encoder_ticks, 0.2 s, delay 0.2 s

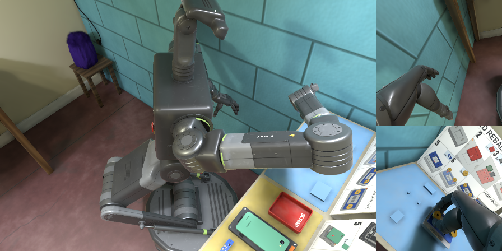R joints 117 21 -117 108 69 -84 123, 511 -96 847, 0 1 -100, 83 -56 -1, 16, tips 16 30 124, 25 61 126, 6 61 125, -10 43 55, -22 42 51. L joints 46 84 -111 131 -27 -51 110, 238 325 610, 0 0 -100, -100 0 0, 96, tips 15 12 123, 21 -106 124, 4 -106 125, -13 -107 122, -28 -104 102. Torso joints 195. Base. Camera 51 -672 1688, -1 66 -75, 99 -8 -9
3383,2292,718,3280,2828,1093,3448,16,16,30,124,25,61,126,6,61,125,-10,43,55,-22,42,51,2571,3000,781,3540,1744,1466,3300,96,15,12,123,21,-106,124,4,-106,125,-13,-107,122,-28,-104,102,195,0,0,2048

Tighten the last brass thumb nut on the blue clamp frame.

3344,2199,752,3127,2986,918,3693,1,17,50,118,22,50,122,5,53,121,-10,43,55,-21,41,51,2571,3001,781,3544,1744,1464,3298,96,15,12,123,21,-106,124,4,-106,125,-13,-107,122,-28,-104,102,195,0,0,2048
